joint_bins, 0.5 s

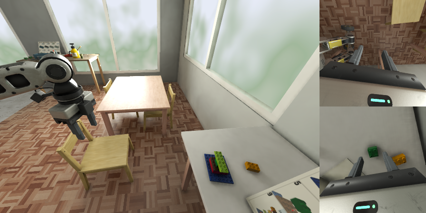R joints 96 83 -125 73 -80 62 -3, 348 -593 800, 0 0 -100, -18 -98 0, 56. L joints 99 68 -89 116 97 -97 -45, 383 292 993, 1 0 -100, 100 -5 1, 55. Torso joints 391. Base. Camera 128 10 1283, 82 9 -57, 11 -99 0

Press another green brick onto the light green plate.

121 124 126 123 134 120 126 131 128 128 128 128 128 128 128 128 128 128 128 128
